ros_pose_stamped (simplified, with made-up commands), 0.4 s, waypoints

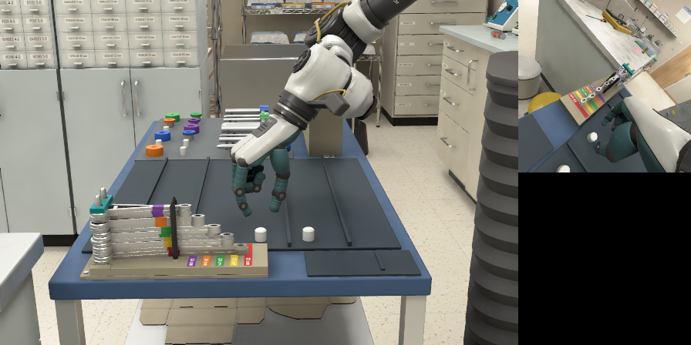R 348 -469 64, 0 0 -100, 64 -77 0, 17, tips 15 24 125, 16 68 125, 7 44 74, -10 40 66, -21 39 59. Base. Camera 1244 -139 426, -89 -33 -31, -34 94 -1
pose: {position: {x: 0.3478, y: -0.4692, z: 0.0645}, orientation: {x: -0.940, y: -0.342, z: 0.002, w: 0.001}}
gripper: {position: 0.0166}
thumb: {thumb_x: 0.0148, thumb_y: 0.0244, thumb_z: 0.1247}
index: {index_x: 0.0155, index_y: 0.0684, index_z: 0.1254}
middle: {middle_x: 0.0065, middle_y: 0.0437, middle_z: 0.0745}
ring: {ring_x: -0.0096, ring_y: 0.0400, ring_z: 0.0664}
little: {little_x: -0.0210, little_y: 0.0387, little_z: 0.0594}
base: {forward: 0.0000, left: 0.0000, turn_left: 0.000}

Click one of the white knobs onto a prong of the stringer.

pose: {position: {x: 0.3406, y: -0.4706, z: 0.0656}, orientation: {x: -0.939, y: -0.343, z: 0.000, w: 0.000}}
thumb: {thumb_x: 0.0146, thumb_y: 0.0243, thumb_z: 0.1247}
index: {index_x: 0.0147, index_y: 0.0689, index_z: 0.1260}
middle: {middle_x: 0.0065, middle_y: 0.0436, middle_z: 0.0745}
ring: {ring_x: -0.0097, ring_y: 0.0401, ring_z: 0.0667}
little: {little_x: -0.0208, little_y: 0.0386, little_z: 0.0593}
base: {forward: -0.0006, left: -0.0001, turn_left: 0.000}
